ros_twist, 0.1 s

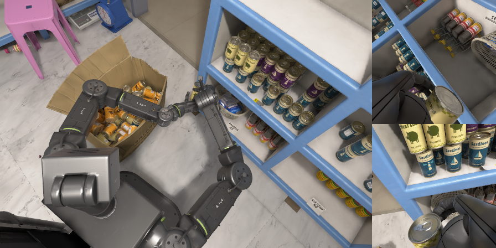R 654 70 526, 20 74 -64, 82 -48 -30, 47, tips 12 11 105, 20 70 105, 5 70 105, -8 34 48, -18 34 43. L 635 69 486, 94 32 -13, -32 95 2, 69, tips 12 2 104, 20 -80 105, 5 -80 105, -8 -34 53, -18 -32 48. Base. Camera 87 -184 1364, 40 21 -89, 58 -81 7

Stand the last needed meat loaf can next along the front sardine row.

right_twist: {linear: {x: 0.000, y: 0.000, z: 0.000}, angular: {x: 0.00, y: 0.00, z: 0.00}}
right_gripper: {position: 0.032}
right_thumb: {thumb_x: 0.000, thumb_y: 0.000, thumb_z: 0.000}
right_index: {index_x: 0.000, index_y: 0.000, index_z: 0.000}
right_middle: {middle_x: 0.000, middle_y: 0.000, middle_z: 0.000}
right_ring: {ring_x: 0.000, ring_y: 0.000, ring_z: 0.000}
right_little: {little_x: 0.000, little_y: 0.000, little_z: 0.000}
left_twist: {linear: {x: 0.000, y: 0.000, z: 0.000}, angular: {x: 0.00, y: 0.00, z: 0.00}}
left_gripper: {position: 0.068}
left_thumb: {thumb_x: 0.000, thumb_y: 0.000, thumb_z: 0.000}
left_index: {index_x: 0.000, index_y: 0.000, index_z: 0.000}
left_middle: {middle_x: 0.000, middle_y: 0.000, middle_z: 0.000}
left_ring: {ring_x: 0.000, ring_y: 0.000, ring_z: 0.000}
left_little: {little_x: -0.002, little_y: -0.008, little_z: 0.013}
cmd_vel: {linear: {x: 0.000, y: 0.000}, angular: {z: 0.00}}
